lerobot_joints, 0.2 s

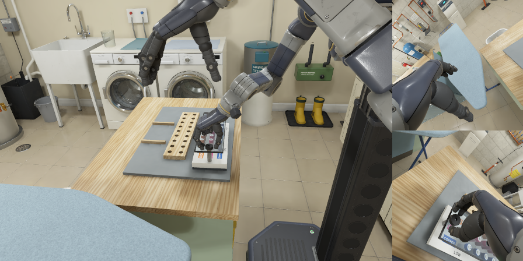R joints 8 27 -72 96 -7 -87 63, 416 45 111, 0 0 -100, 100 4 0, 31, tips 15 23 125, 24 70 125, 5 69 125, -10 42 57, -22 42 51. L joints 81 90 -49 106 87 -96 23, 420 363 471, 0 0 -100, -100 0 0, 96, tips 15 12 123, 21 -106 124, 4 -106 125, -13 -107 122, -28 -104 102. Torso joints 685. Base. Camera 321 816 627, 15 -85 -50, -99 -15 -5
{"right_j1.pos": 8.2, "right_j2.pos": 26.5, "right_j3.pos": -72.5, "right_j4.pos": 95.9, "right_j5.pos": -7.5, "right_j6.pos": -86.9, "right_j7.pos": 63.3, "right_grip.pos": 33, "right_thumb_x.pos": 14.8, "right_thumb_y.pos": 23.3, "right_thumb_z.pos": 124.6, "right_index_x.pos": 23.6, "right_index_y.pos": 69.9, "right_index_z.pos": 124.9, "right_middle_x.pos": 5.4, "right_middle_y.pos": 69.4, "right_middle_z.pos": 125.2, "right_ring_x.pos": -10.1, "right_ring_y.pos": 41.6, "right_ring_z.pos": 56.7, "right_little_x.pos": -22.0, "right_little_y.pos": 41.6, "right_little_z.pos": 51.0, "left_j1.pos": 81.4, "left_j2.pos": 90.1, "left_j3.pos": -48.5, "left_j4.pos": 106.1, "left_j5.pos": 86.5, "left_j6.pos": -96.0, "left_j7.pos": 22.7, "left_grip.pos": 100, "left_thumb_x.pos": 15.1, "left_thumb_y.pos": 12.0, "left_thumb_z.pos": 123.1, "left_index_x.pos": 21.1, "left_index_y.pos": -105.7, "left_index_z.pos": 124.2, "left_middle_x.pos": 4.0, "left_middle_y.pos": -106.2, "left_middle_z.pos": 125.3, "left_ring_x.pos": -12.5, "left_ring_y.pos": -106.9, "left_ring_z.pos": 121.5, "left_little_x.pos": -28.1, "left_little_y.pos": -104.4, "left_little_z.pos": 102.2, "t1.pos": 684.6, "forward.pos": 0.0, "left.pos": 0.0, "turn_left.pos": 0.0}

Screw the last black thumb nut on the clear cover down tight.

{"right_j1.pos": 24.1, "right_j2.pos": 27.9, "right_j3.pos": -81.4, "right_j4.pos": 99.5, "right_j5.pos": 7.4, "right_j6.pos": -71.6, "right_j7.pos": 35.2, "right_grip.pos": 38, "right_thumb_x.pos": 14.9, "right_thumb_y.pos": 20.9, "right_thumb_z.pos": 124.6, "right_index_x.pos": 23.6, "right_index_y.pos": 71.5, "right_index_z.pos": 124.8, "right_middle_x.pos": 5.4, "right_middle_y.pos": 71.7, "right_middle_z.pos": 125.2, "right_ring_x.pos": -10.1, "right_ring_y.pos": 40.6, "right_ring_z.pos": 61.4, "right_little_x.pos": -20.9, "right_little_y.pos": 39.3, "right_little_z.pos": 54.5, "left_j1.pos": 81.3, "left_j2.pos": 90.2, "left_j3.pos": -48.5, "left_j4.pos": 106.0, "left_j5.pos": 86.5, "left_j6.pos": -96.0, "left_j7.pos": 22.7, "left_grip.pos": 100, "left_thumb_x.pos": 15.1, "left_thumb_y.pos": 12.0, "left_thumb_z.pos": 123.1, "left_index_x.pos": 21.1, "left_index_y.pos": -105.7, "left_index_z.pos": 124.2, "left_middle_x.pos": 4.0, "left_middle_y.pos": -106.2, "left_middle_z.pos": 125.3, "left_ring_x.pos": -12.5, "left_ring_y.pos": -106.9, "left_ring_z.pos": 121.5, "left_little_x.pos": -28.1, "left_little_y.pos": -104.4, "left_little_z.pos": 102.2, "t1.pos": 684.5, "forward.pos": 0.0, "left.pos": 0.0, "turn_left.pos": 0.0}
